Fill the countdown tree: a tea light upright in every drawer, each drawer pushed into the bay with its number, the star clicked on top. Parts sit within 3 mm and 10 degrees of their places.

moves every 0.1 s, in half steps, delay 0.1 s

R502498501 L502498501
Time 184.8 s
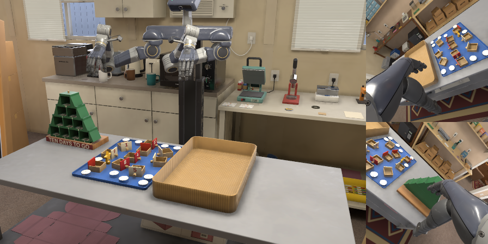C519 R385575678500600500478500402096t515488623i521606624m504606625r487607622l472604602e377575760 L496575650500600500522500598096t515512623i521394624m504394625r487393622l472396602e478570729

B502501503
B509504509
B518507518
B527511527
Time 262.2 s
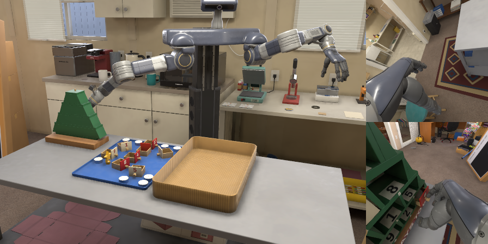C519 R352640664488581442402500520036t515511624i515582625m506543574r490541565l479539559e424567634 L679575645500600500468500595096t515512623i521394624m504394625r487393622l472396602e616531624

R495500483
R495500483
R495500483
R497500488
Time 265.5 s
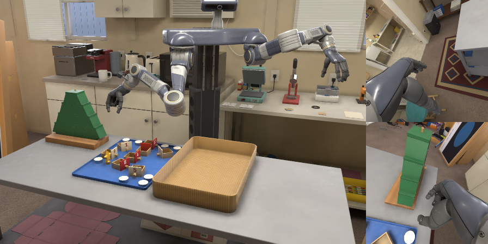C519 R411616642488595470415505552029t515516624i515577625m506544574r490540566l479539560e493595595 L679575645500600500468500595096t515512623i521394624m504394625r487393622l472396602e616531624

R591482454512516491500
R591490454512516491500
R591500454512514491500
R592510456514514490500
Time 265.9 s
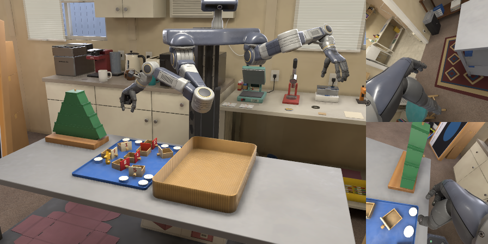C519 R429613633490597478421505561029t515516624i515577625m506544574r490540566l479539560e517592597 L679575645500600500468500595096t515512623i521394624m504394625r487393622l472396602e616531624

R590522456512516491500
R586534457513514493500
R580548459513512493500
R574560460513512493500e558490572
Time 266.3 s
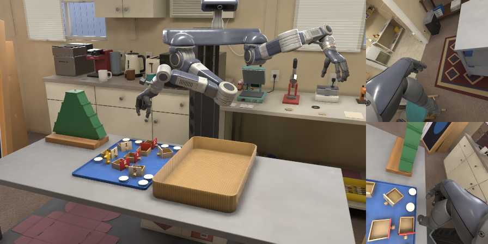C519 R449619625493599488428504569029t515516624i515577625m506544574r490540566l479539560e544590615 L679575645500600500468500595096t515512623i521394624m504394625r487393622l472396602e616531624

R569564463511512493500e541488555
R563566465509512494500e528492544
R558562468507510494500e519494532
R551554474507508494500
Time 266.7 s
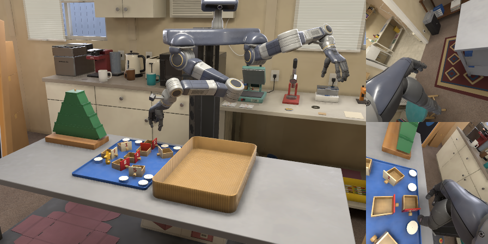C519 R465634617497600496435501576029t515516624i515577625m506544574r490540566l479539560e556588631 L679575645500600500468500595096t515512623i521394624m504394625r487393622l472396602e616531624

R543544476507508494500
R534538481505506495500
R521524486
hold
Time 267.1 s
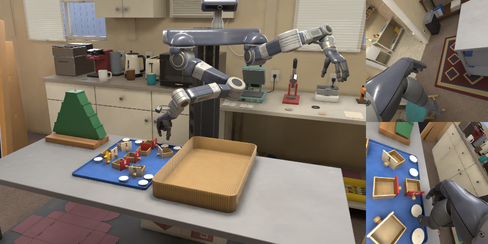C519 R473642614500600500439500579029t515516624i515577625m506544574r490540566l479539560e557588633 L679575645500600500468500595096t515512623i521394624m504394625r487393622l472396602e616531624

hold
R499502498
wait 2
R498502499
R495504497
hold
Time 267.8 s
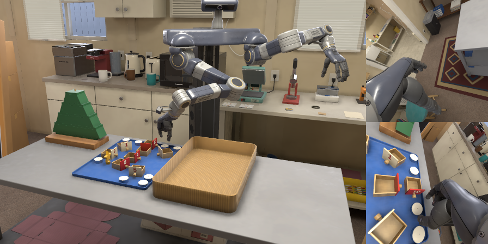C519 R473642613500600500439500579029t515516624i515577625m506544574r490540566l479539560e557588633 L679575645500600500468500595096t515512623i521394624m504394625r487393622l472396602e616531624

hold
hold
R500520500
R500538500
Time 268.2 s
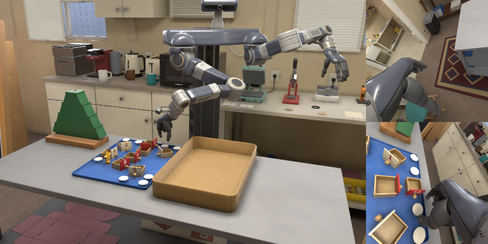C519 R473643613500600500439500579029t515516624i515577625m506544574r490540566l479539560e556588633 L679575645500600500468500595096t515512623i521394624m504394625r487393622l472396602e616531624

R500542500
R500538500
R499532498
R499524498
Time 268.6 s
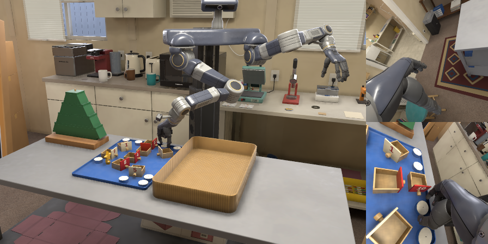C519 R473651614500600500439500579029t515516624i515577625m506544574r490540566l479539560e555591634 L679575645500600500468500595096t515512623i521394624m504394625r487393622l472396602e616531624

R501514498
hold
R499502498
hold
Rt500504500i500496500
Rt500512500i500489500
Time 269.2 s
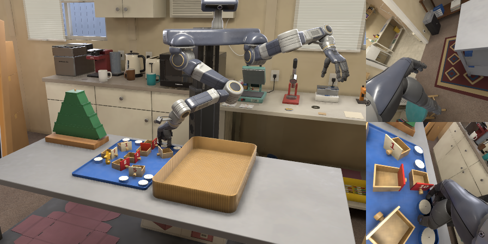C519 R473653614500600500439500579029t515516624i515577625m506544574r490540566l479539560e555593635 L679575645500600500468500595096t515512623i521394624m504394625r487393622l472396602e616531624

Rt500505500i500496500m500500499r500500499l500500499
Rt500501500i500498500m499500500r500500501
Rt500502499i500496499r499500500
Rt501505499i501493499m500500497r500500498l500500498
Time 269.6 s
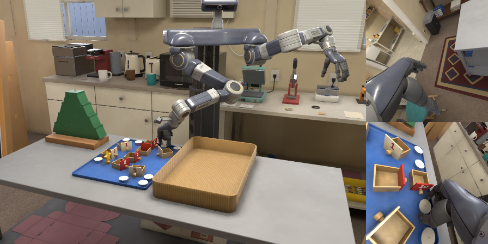C519 R473653614500600500439500579022t515521624i515572625m506543574r490540566l479539559e555593635 L679575645500600500468500595096t515512623i521394624m504394625r487393622l472396602e616531624

R499498498i501494499r500500497l501500497
R499474496500502500500r500500497
R496450493500506500500t500506499m500500497r500500497l501501498e503478479
R480446478502516499500m500500497r500500497l500500498e490476445
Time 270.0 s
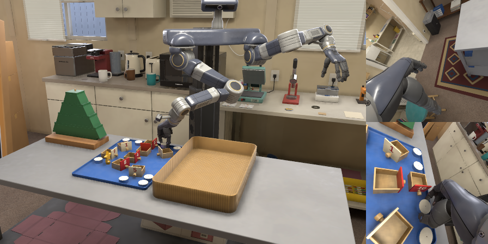C519 R473649613500600500440500580021t515521624i515571625m506544571r490540563l479540556e555592634 L679575645500600500468500595096t515512623i521394624m504394625r487393622l472396602e616531624

R466452463502526499500m500500497l500500498
R455464456500532500500
R454476456500534500500m500501498r500501499l500501499
R455488456500534500500
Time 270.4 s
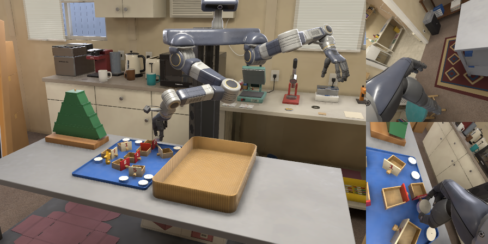C519 R465639606500600500457500590020t515522624i515571625m506544568r490540560l479540554e549587618 L679575645500600500468500595096t515512623i521394624m504394625r487393622l472396602e616531624

R455496456500534500500
R455502456501534502500r500501499e431480433
R455504456501534502500
R455508456498534501500
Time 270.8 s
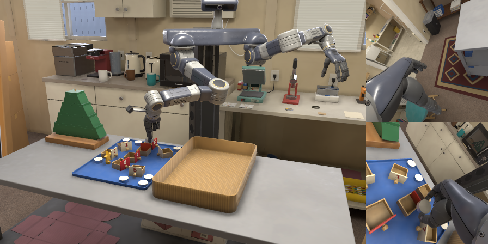C519 R455638596500600501483499599021t515522624i515571625m506545566r490541559l478541554e534584601 L679575645500600500468500595096t515512623i521394624m504394625r487393622l472396602e616531624

R456510458498534501500
R458510459500532500500
R462510458500530500500
R466508463498528501500
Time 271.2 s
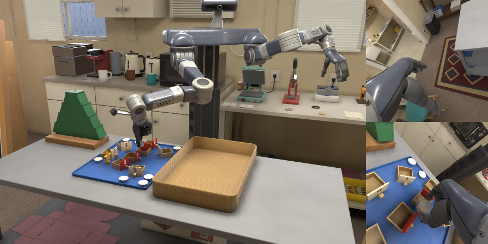C519 R444640586500600501512499599021t515522624i515571625m506545566r490541559l478541554e511580589 L679575645500600500468500595096t515512623i521394624m504394625r487393622l472396602e616531624

R469508469498524501500e437480481
R476508473500520500500
R482506478500516500500t501505499i500495499
R491504488498508501500
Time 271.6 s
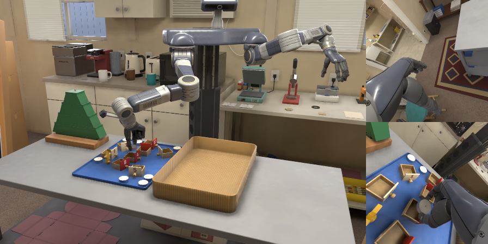C519 R439641581500600501526499596021t515522624i515571625m506545566r490541559l478541554e501577587 L679575645500600500468500595096t515512623i521394624m504394625r487393622l472396602e616531624

hold
hold
hold
R499502498
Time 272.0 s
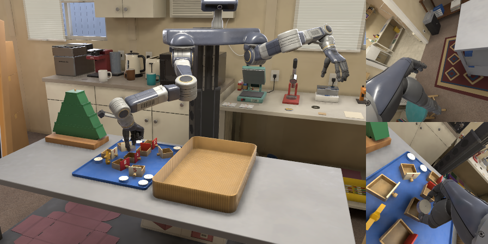C519 R438641580500600500528500596021t515522624i515571625m506545566r490541559l478541554e499577586 L679575645500600500468500595096t515512623i521394624m504394625r487393622l472396602e616531624

R499510498
R500524500
R500532500
R500530500
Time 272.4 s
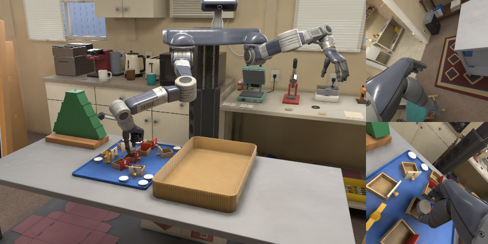C519 R437645580500600500528500596021t515522624i515571625m506545566r490541559l478541554e498579587 L679575645500600500468500595096t515512623i521394624m504394625r487393622l472396602e616531624

R502522499
hold
hold
hold
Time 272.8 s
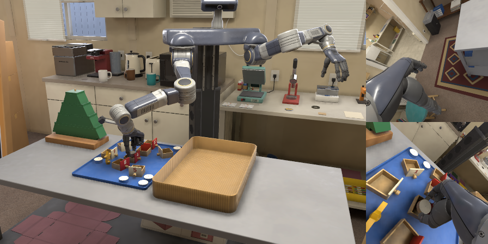C519 R438647581500600500528500596021t515522624i515571625m506545566r490541559l478541554e497580588 L679575645500600500468500595096t515512623i521394624m504394625r487393622l472396602e616531624

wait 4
Rt500503500i500497500
Rt500499500i500499500
Rt500498500i500501500
Rt500497500i500503500
Rt500497500i500504500
Rt500493500i500509500m500500502r500500502l500500501
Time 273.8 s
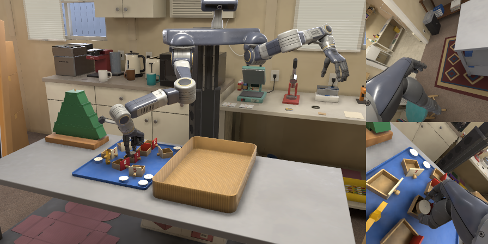C519 R438647581500600500528500596025t515519624i515573625m506545566r490541559l478541554e498580587 L679575645500600500468500595096t515512623i521394624m504394625r487393622l472396602e616531624

Rt500491500i500510500m500499505l500500502
Ri500508500m500499505l500500503
Rm500499505r500500502l500500502
Ri500502500l500500502
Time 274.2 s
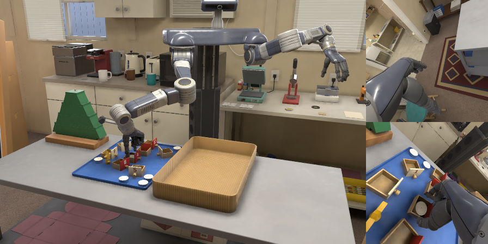C519 R438647581500600500528500596038t515510624i515583625m506544571r490541561l478541556e498580587 L679575645500600500468500595096t515512623i521394624m504394625r487393622l472396602e616531624

Rm500500502r500500502
Rr500500502
R503502497501500504500m500500501l500499501
R511500495503500512500r500500502
R515502494507500519500
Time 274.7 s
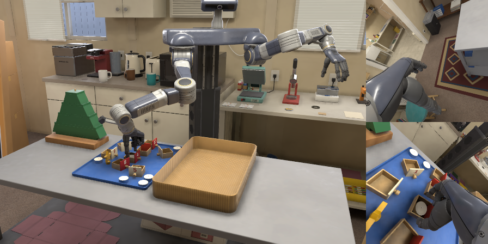C519 R438647581499600500528500596039t515509624i515584625m506543574r490541564l478540558e498580588 L679575645500600500468500595096t515512623i521394624m504394625r487393622l472396602e616531624

R516504492507500521500r500499501l501500501
R516510492506500521500r500499501l501500501
R517516494505500519500e529512509
R515520494504500515500l500499501e523510509
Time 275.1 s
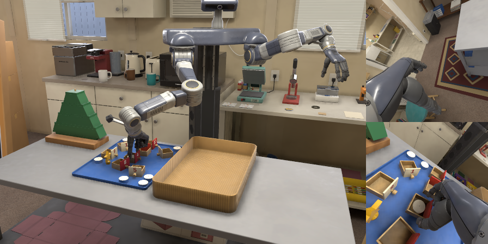C519 R441648579484599505528500596039t515509624i515584625m506543574r490541565l479540559e506583590 L679575645500600500468500595096t515512623i521394624m504394625r487393622l472396602e616531624

R513520495505500513500
R509516496504500509500
hold
R501504498
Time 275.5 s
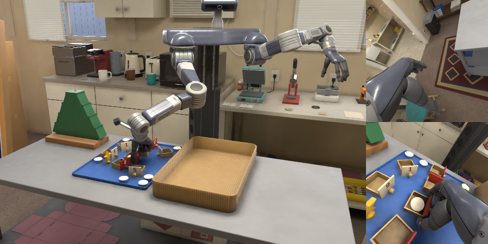C519 R443652579474596508528500596039t515509624i515584625m506543574r490540566l479539560e509586591 L679575645500600500468500595096t515512623i521394624m504394625r487393622l472396602e616531624

hold
hold
Rt500509501i500492500
Rt500512501i500488500
Rt500511500i500488500
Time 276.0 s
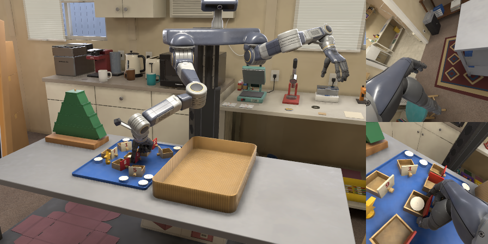C519 R443652579474596508528500596034t515513625i515581626m506543574r490540566l478539560e509586591 L679575645500600500468500595096t515512623i521394624m504394625r487393622l472396602e616531624

Rt500504499i501495499
Rt501517497i502482497m500500498r500500498l501501498
Rt502530493i504470492m500500497r500500497l501500497
Rt503534491i504467491m500500497
Rt503536490i505465489m500500497r500500497l500500497
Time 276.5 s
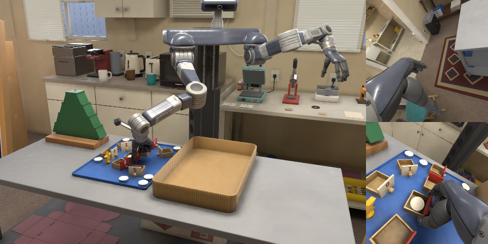C519 R443652579474596508528500596031t515515624i515578625m506543572r490540564l479539558e509586591 L679575645500600500468500595096t515512623i521394624m504394625r487393622l472396602e616531624

Rm500500497r500500497
Rm500500497l501501498
R499494498m500500497r500500497l501501498
R501478498501500502500
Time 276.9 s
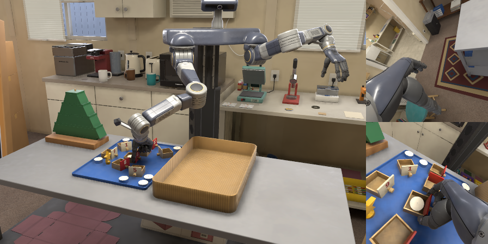C519 R443652579474596508528500596030t514516624i518578626m506543569r491540561l479540555e509586591 L679575645500600500468500595096t515512623i521394624m504394625r487393622l472396602e616531624

R498464507499496502500t505535490m500500497r499500497l500500498
R491454527499488502500
R482458550501480502500m500500497r499501498l500500498e545502515
R473470573502472501500e550514524
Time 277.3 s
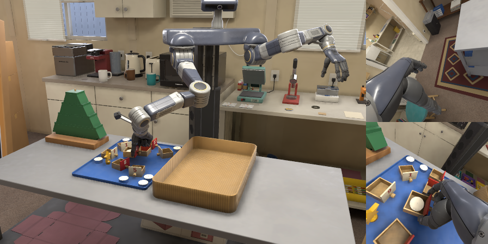C519 R442644582473596506524501597030t515516624i518578626m506543565r490540558l479540553e514585592 L679575645500600500468500595096t515512623i521394624m504394625r487393622l472396602e616531624

R469478589502466499500e548528533
R466478592500464500500t505535490m500501499r500502499l500501499e542530535
R466478592501464502500e533528533
R466480592502464501500e525526531
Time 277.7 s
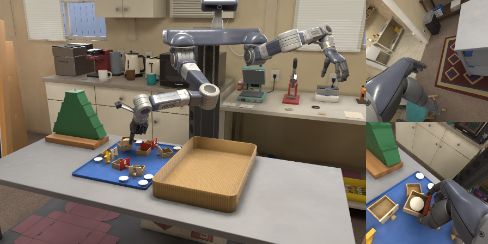C519 R435638600472596499499501600030t515516624i518578626m506544563r490541557l479541552e524589598 L679575645500600500468500595096t515512623i521394624m504394625r487393622l472396602e616531624

R466480592502464499500e515524525
R466480592500464500500e505522517
R466480592500464500500
R465480590502464501500
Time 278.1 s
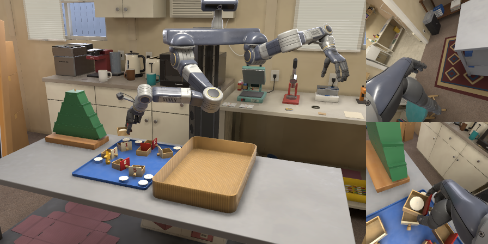C519 R427633620473596490472502596030t516516625i518578626m506544563r490542556l478541551e527595604 L679575645500600500468500595096t515512623i521394624m504394625r487393622l472396602e616531624

R462484586502464501500
R461488582502462499500
R460492577500462500500t505535490m500501500r500501500
R458498569501464502500
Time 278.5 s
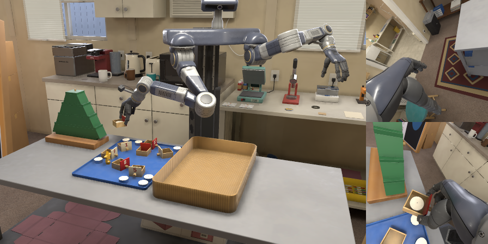C519 R419629640477596484446501584030t516516625i518578626m506544563r490542556l478541551e519601604 L679575645500600500468500595096t515512623i521394624m504394625r487393622l472396602e616531624

R454504562501464502500
R451512552500462500500
R448522540500462500500
R447530528501466502500
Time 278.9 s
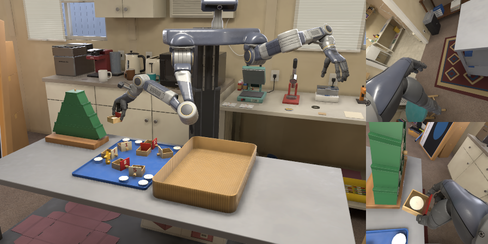C519 R409630655482596478425501566031t518516625i518578626m506545563r490543556l478541551e499613611 L679575645500600500468500595096t515512623i521394624m504394625r487393622l472396602e616531624

R449536517501468502500
R453536510500472500500
R458534505500476500500
R460530498499478502500
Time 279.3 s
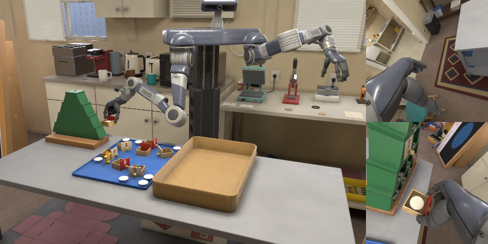C519 R398637661488596475411501546031t518516625i518578626m506545563r490543556l478541551e486620622 L679575645500600500468500595096t515512623i521394624m504394625r487393622l472396602e616531624

R468522490499484502500
R477512477
R487504474500498500500
R495500483
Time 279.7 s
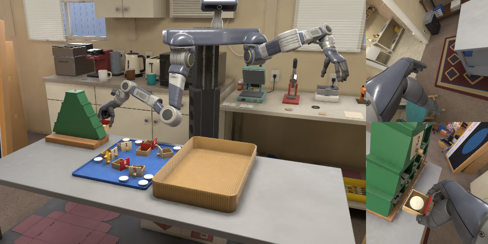C519 R391642659490596473406501535031t518516625i518578626m506545563r490543556l478541551e481621625 L679575645500600500468500595096t515512623i521394624m504394625r487393622l472396602e616531624

hold
hold
hold
R500504494504500499500
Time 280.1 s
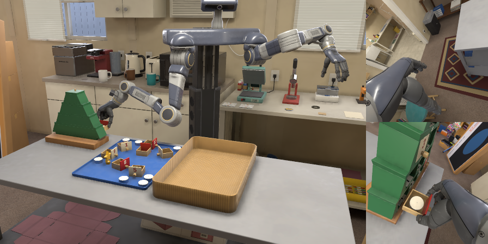C519 R390642657491596473406501534031t518516625i518578626m506545563r490543556l478541551e480620624 L679575645500600500468500595096t515512623i521394624m504394625r487393622l472396602e616531624

R499504488508500498500
R498502484
R496502478
R493502473
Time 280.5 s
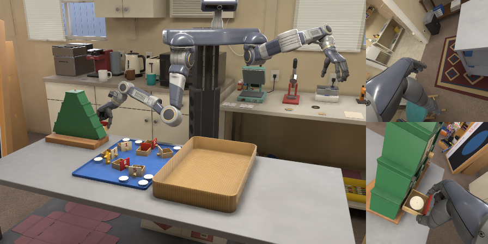C519 R389642655492597476406501535031t518516625i518578626m506545563r490543556l478541551e481620623 L679575645500600500468500595096t515512623i521394624m504394625r487393622l472396602e616531624

R491502473
R491504473
R493504473
R493502475
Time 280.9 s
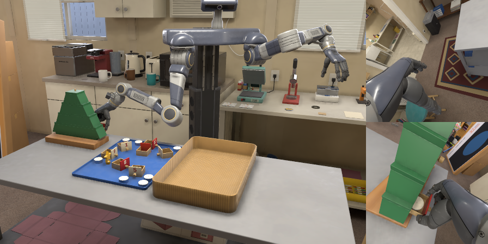C519 R387643649492597476406501534031t518516625i518578626m506545563r490543556l478541551e482619622 L679575645500600500468500595096t515512623i521394624m504394625r487393622l472396602e616531624

R495502481
R497502488
hold
hold
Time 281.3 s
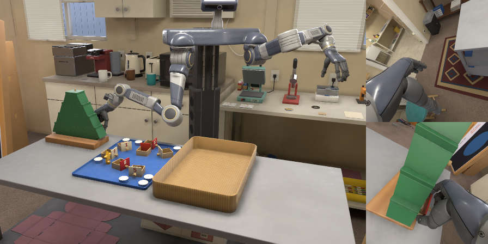C519 R386643646492597476406501534031t518516625i518578626m506545563r490543556l478541551e483619620 L679575645500600500468500595096t515512623i521394624m504394625r487393622l472396602e616531624

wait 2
Rt501527493i500473493
Rt500509499i499491499
Rt500499500i501501500
Rt500498500i502502500
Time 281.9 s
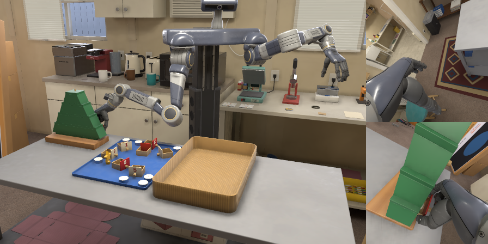C519 R386643646492597476406501534032t518515625i515578625m506545563r490543556l478541551e483619620 L679575645500600500468500595096t515512623i521394624m504394625r487393622l472396602e616531624

Rt501497500i502503500
Rt500497500i501503500
R502500499
R510492514499498502500t499498500i499500500m500499504r500498503l500500502
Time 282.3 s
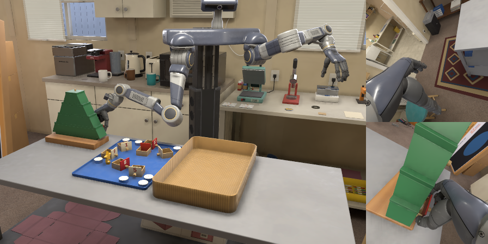C519 R386643646492597476406501535038t518511625i518582625m506545563r490543556l478541551e482619620 L679575645500600500468500595096t515512623i521394624m504394625r487393622l472396602e616531624

R518486528495496503500t498500500i498499500m500500506r500497504l500499503
R522490521486494504500t497501500i498499500m500500506r500498506l501498506
R524498506477490506500m500500506r500499505e501506512
R524502498473488507500i499500500m500499505r500499503l500500503
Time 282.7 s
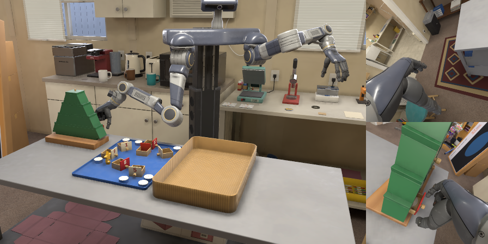C519 R389641650490595470405500532038t517511625i516582625m506545568r490540560l478540554e483620623 L679575645500600500468500595096t515512623i521394624m504394625r487393622l472396602e616531624

R522502496473490507500m500499504r500500502l500500502
R520502499475490508500r500500502l500500502
R520502497477490508500
R515502494483494505500r500500502
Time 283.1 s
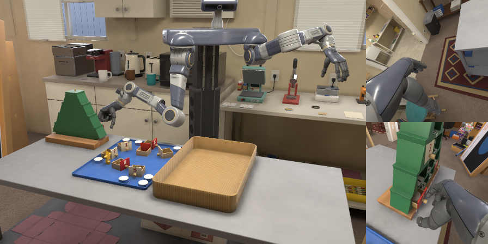C519 R394640649488586451403500524036t515511625i515582625m506544574r490540564l479539558e484622626 L679575645500600500468500595096t515512623i521394624m504394625r487393622l472396602e616531624

R508502490488496503500l500500501
R500502485
R497502482
R495502481
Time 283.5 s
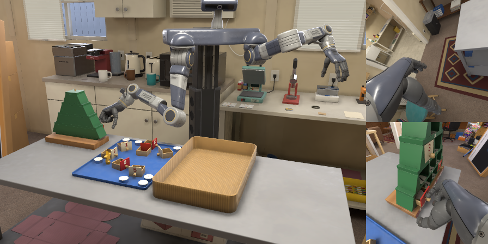C519 R395640647488581443402499520036t515511625i515582625m506544574r490540566l478539559e485622626 L679575645500600500468500595096t515512623i521394624m504394625r487393622l472396602e616531624

R494500483
R495500483
R496502485
R499502490
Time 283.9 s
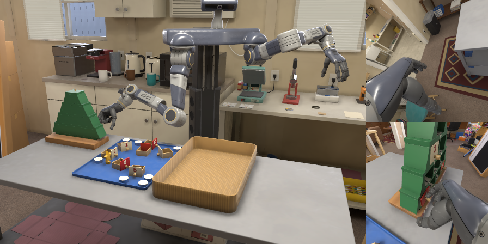C519 R394640644488581443402500520036t515511625i515582625m506544574r490540566l478539560e486621625 L679575645500600500468500595096t515512623i521394624m504394625r487393622l472396602e616531624

hold
hold
hold
R508498516t500504500i501495500
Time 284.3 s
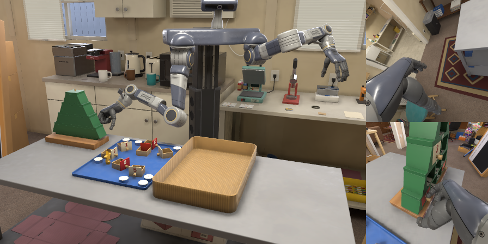C519 R394640643488581443402500520036t515511625i515582625m506544574r490540566l478539560e486621624 L679575645500600500468500595096t515512623i521394624m504394625r487393622l472396602e616531624

R515494533500498500500
R522482527502488501500t500504500i500496500
R527472508503476503500i500497500
R525470483505468505500t500508499i500492499m500500498r500501498l501500498
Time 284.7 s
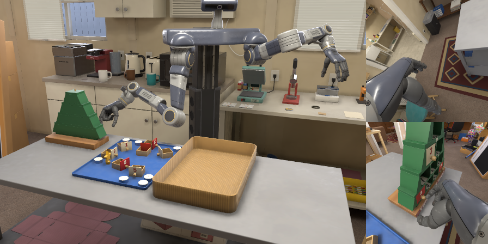C519 R398636648492582443401498511030t515515625i515577625m506544574r490540566l478539560e484623630 L679575645500600500468500595096t515512623i521394624m504394625r487393622l472396602e616531624

R520468464505466505500t500501500i500501500m500500501r500501500l501500500e479500507
R518470456505466505500m500500501e477496500
R515472455505466505500r500500501e477496498
R513478453505466505500e477494498
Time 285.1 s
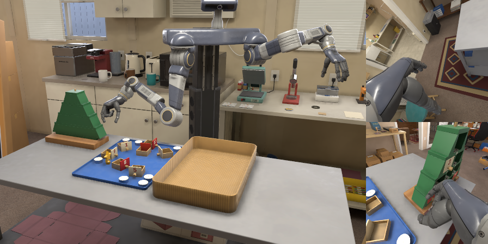C519 R403629640504584446401494485028t515517625i515577625m506544574r490541566l479539560e480623631 L679575645500600500468500595096t515512623i521394624m504394625r487393622l472396602e616531624

R510484452505466505500e476494496
R508490450505464505500
R505494449506464507500
R503500450506466507500
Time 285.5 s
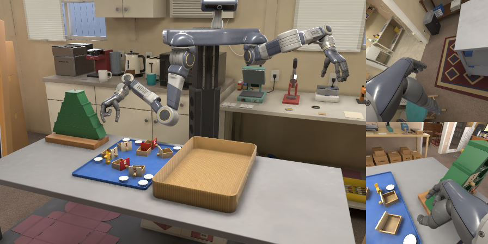C519 R404626631513587452408492461029t515516625i515577625m506544574r490541566l479539560e477622630 L679575645500600500468500595096t515512623i521394624m504394625r487393622l472396602e616531624

R501504448505466505500
R499508447505466505500
R497512447505466505500
R496514445505466505500
